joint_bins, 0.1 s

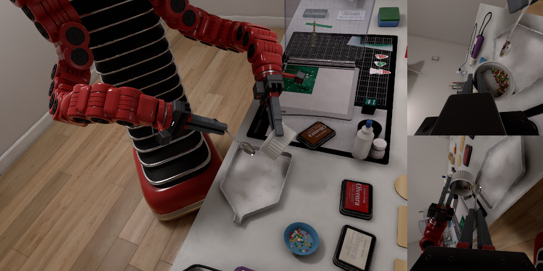R joints -30 8 26 25 -92 24 57, 572 145 116, 21 80 -56, -16 -53 -83, 7. L joints 18 4 22 28 79 -17 -102, 666 252 129, 88 -34 -32, -39 -15 -91, 9. Torso joints 605. Camera 1073 23 646, -68 10 -72, 34 92 -19

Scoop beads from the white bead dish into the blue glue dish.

123 130 126 126 127 129 131 1 128 128 128 128 128 128 128 0 128
